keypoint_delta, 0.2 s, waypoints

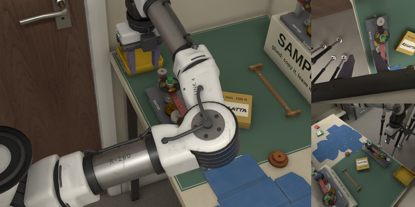R -20 726 794, 1 100 0, 93 -1 37, 46. Base. Camera 908, 1 74 68, 100 -1 0

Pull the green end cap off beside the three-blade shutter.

R500500500500500500500500499 B544511500
